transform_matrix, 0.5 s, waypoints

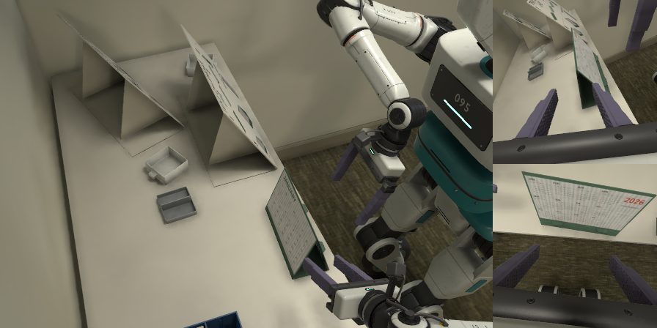R 391 12 131, 34 -1 -94, -5 -100 -1, 128. L 532 165 150, 10 -87 -48, -95 5 -30, 64. Camera 851 598 1033, -22 -63 -74, -94 33 0
right matrix: 0.939 -0.047 0.339 0.391 -0.046 -0.999 -0.011 0.012 0.340 -0.005 -0.941 0.131; gripper: 0.128
left matrix: -0.284 -0.953 0.102 0.532 -0.489 0.052 -0.871 0.165 0.825 -0.297 -0.481 0.150; gripper: 0.064

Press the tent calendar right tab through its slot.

right matrix: 0.939 -0.049 0.339 0.392 -0.047 -0.999 -0.013 0.013 0.339 -0.004 -0.941 0.131
left matrix: -0.274 -0.957 0.094 0.531 -0.489 0.054 -0.871 0.185 0.828 -0.284 -0.483 0.189; gripper: 0.100
